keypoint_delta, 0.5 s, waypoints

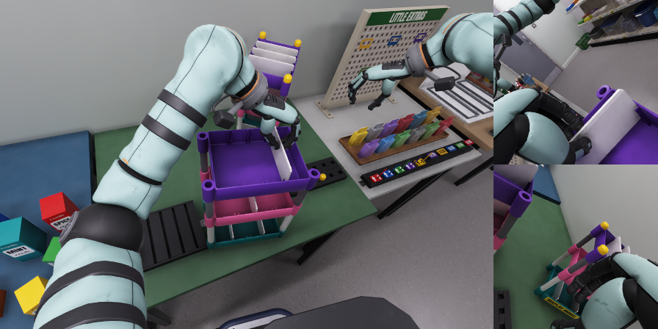R 318 328 467, 0 100 0, -89 0 46, 31, tips 13 18 104, 18 61 105, 3 61 105. L 98 334 313, 14 99 -5, -99 14 -10, 0, tips 15 -36 101, 19 -48 103, 3 -47 100. Base. Camera 1437, 8 79 61, 99 -11 0

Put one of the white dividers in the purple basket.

R500500500497500502505500498t500500500i501500500m500500500 L499518500501499500501499500t501492496i499506498m500503498 B500500500
